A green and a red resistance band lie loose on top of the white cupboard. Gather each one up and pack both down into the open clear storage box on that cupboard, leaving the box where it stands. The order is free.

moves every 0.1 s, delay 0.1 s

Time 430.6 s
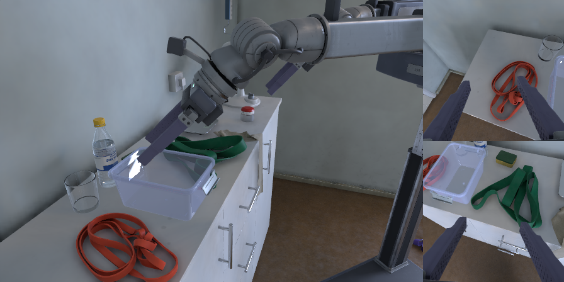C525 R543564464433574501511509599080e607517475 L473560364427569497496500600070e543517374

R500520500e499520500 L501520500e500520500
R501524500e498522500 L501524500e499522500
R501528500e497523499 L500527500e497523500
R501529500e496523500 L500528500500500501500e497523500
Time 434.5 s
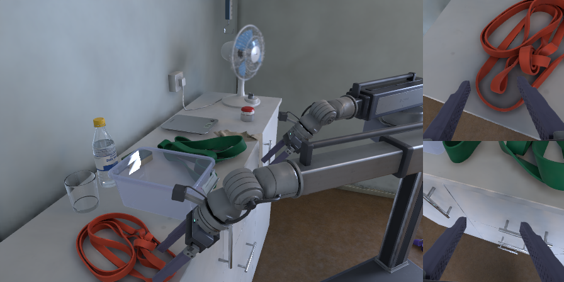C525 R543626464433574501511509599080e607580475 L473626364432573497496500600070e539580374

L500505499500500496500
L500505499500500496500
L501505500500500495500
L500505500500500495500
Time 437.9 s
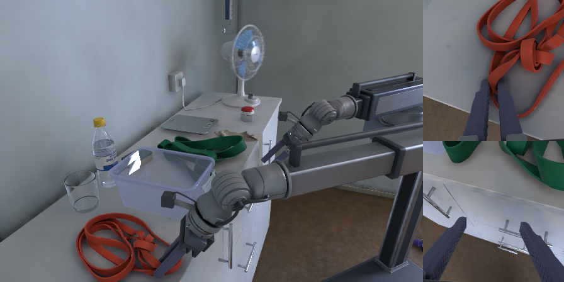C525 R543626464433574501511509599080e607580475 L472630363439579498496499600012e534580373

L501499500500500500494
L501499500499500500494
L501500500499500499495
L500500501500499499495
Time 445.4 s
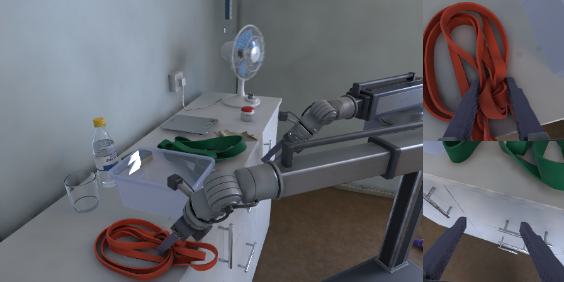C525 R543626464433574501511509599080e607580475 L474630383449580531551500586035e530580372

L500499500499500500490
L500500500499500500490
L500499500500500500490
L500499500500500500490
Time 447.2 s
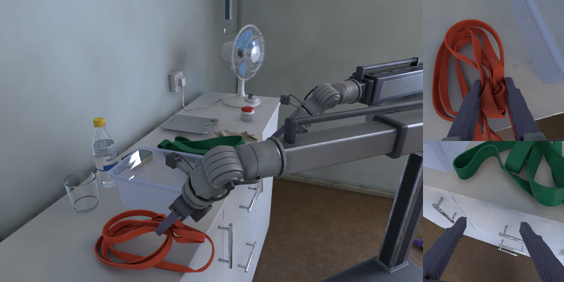C525 R543610464432573501511510599080e608565475 L474614383448579531551500586033e531565372

R501472501e501477500 L501471500498500499500e501477500
R501473500e500477500 L501472500e501477500
R501472500e500477500 L501471500e501477499
R501471500e501477500 L500470500e501477499
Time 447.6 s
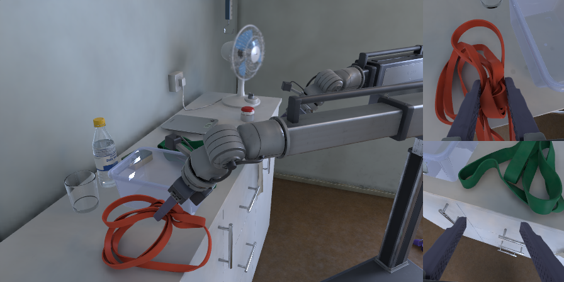C525 R543602464432573501511510599080e608557475 L474606383447579531551500586033e531557372

R501472500e501477500 L501471500e501477499
R500472500e500477500 L501471500e501477500
R500472500e500477500 L501471500e500477500
R501472501e500477500 L500472500e500477500
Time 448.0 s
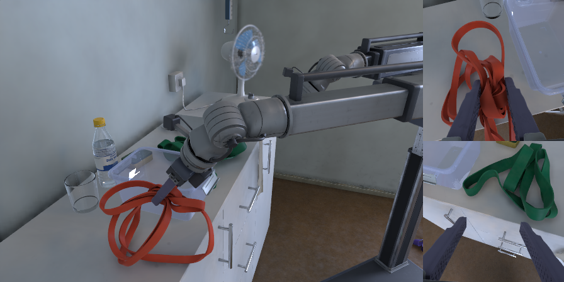C525 R543590464432573501511510599080e608544475 L474594383447579531551500586033e531544372

R501473501e500477500 L501472500e500477500
R501472500e501477500 L501471500e501477500
R501472500e500477500 L501471500e501477500
R501472500e501477500 L501471500e501477500
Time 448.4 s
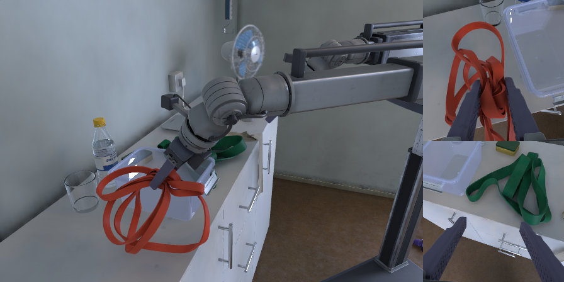C525 R543580464432573501511510599080e608534475 L474584383447579531551500586033e531534372

R501473500e500477500 L501472500e500477500
R501472500e501477500 L501471501e501477500
R501472500e501477500 L501472501e500477500
R501472501e501477500 L501471500e501477500
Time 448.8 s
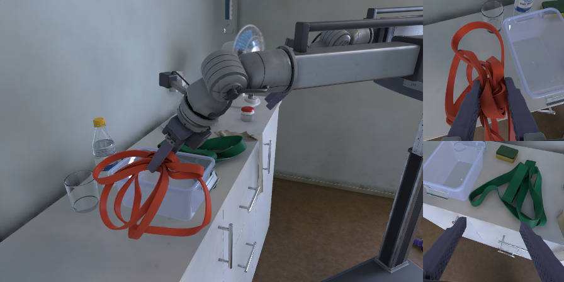C525 R543570464432573501511510599080e608524475 L474574383447579531551500586033e531524372

R501473501e500477500 L501472500e500477500
R501476500e498477500 L501475500e498477501
R501481500e497479500 L501480500e497479502
R501487500e498486500 L500486500e498486501
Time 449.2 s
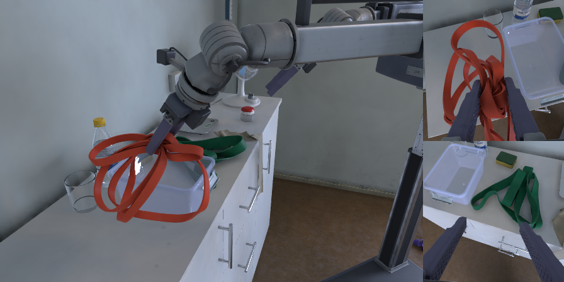C525 R543561464433574501511510599080e607515475 L474565383448580530551500586033e531515372

R501493501e499494500 L501493500e499494500
L501497500
R501499500
hold
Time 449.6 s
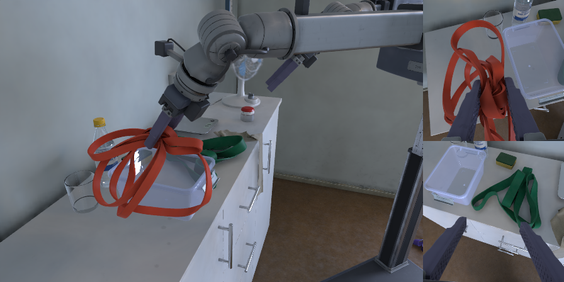C525 R543560464433574501511510599080e607513475 L474564383449580530551500586033e530513372

hold
hold
hold
hold
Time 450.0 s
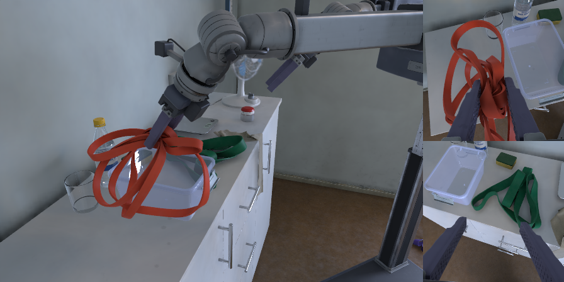C525 R543560464433574501511509599080e607513475 L474564383449580530551500586033e530513372

hold
hold
hold
hold
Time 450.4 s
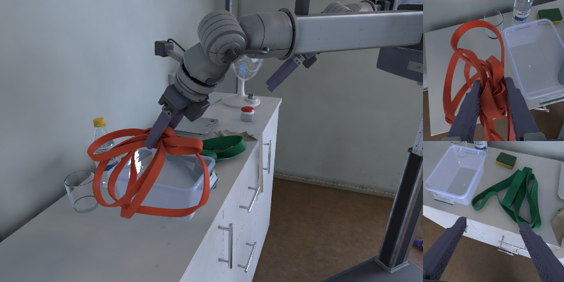C525 R543560464433574501511509599080e607513475 L474564383449580530551500586033e530513372

hold
hold
hold
hold
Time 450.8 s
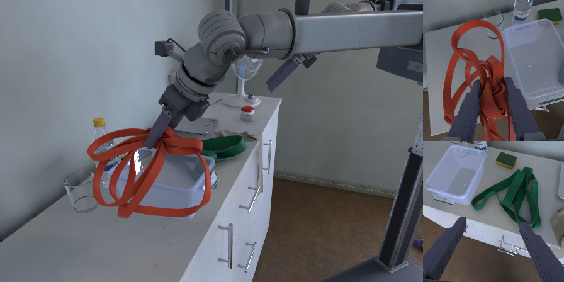C525 R543560464433574501511509599080e607513475 L474564383449580530551500586033e530513372

hold
hold
hold
hold
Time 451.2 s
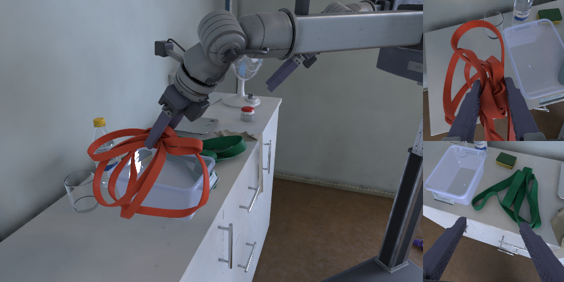C525 R543560464433574501511509599080e607513475 L474564383449580530551500586033e530513372

hold
L501497506500500501500
L501495512500500502500
L501493520501500504500
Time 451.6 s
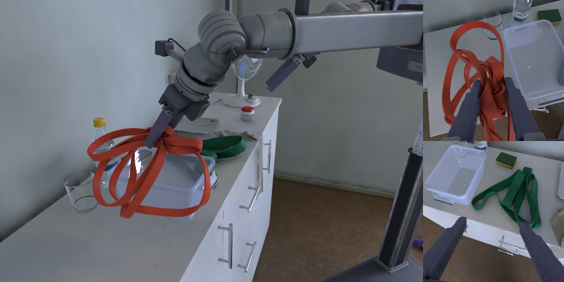C525 R543560464433574501511509599080e607513475 L474563385448580531551500586033e531513373

L501491525501500505500
L501490532502500506500
L500488538503500507500
L500485544503500508500
